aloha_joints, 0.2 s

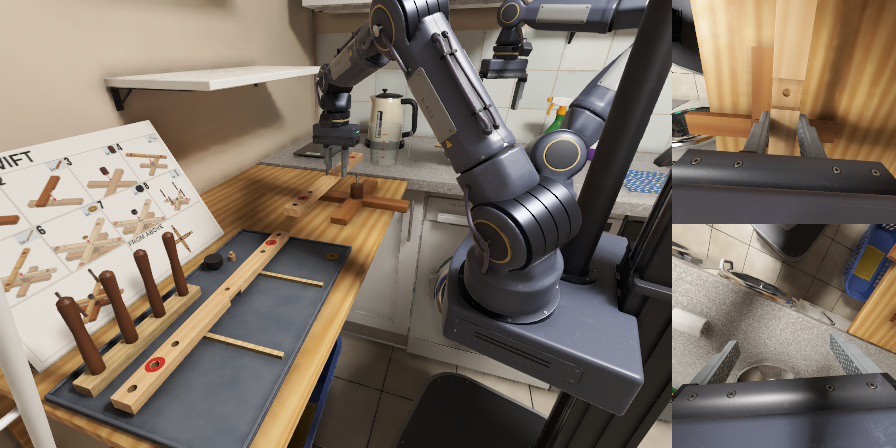R joints -17 -24 -22 106 -29 94 40, 240 -378 256, 0 0 -100, 72 70 0, 110. L joints -28 46 -2 73 -18 71 -42, 521 12 117, 0 0 -100, 97 25 0, 31. Torso joints 530. Base. Camera 30 700 401, 52 -72 -46, -81 -58 -1
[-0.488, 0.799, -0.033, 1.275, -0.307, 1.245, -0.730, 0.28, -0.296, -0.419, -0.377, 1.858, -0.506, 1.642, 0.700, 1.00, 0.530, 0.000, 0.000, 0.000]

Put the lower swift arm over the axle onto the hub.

[-0.546, 0.906, -0.018, 1.121, -0.297, 1.307, -0.683, 0.00, -0.296, -0.419, -0.378, 1.858, -0.506, 1.642, 0.699, 1.00, 0.530, 0.000, 0.000, 0.000]
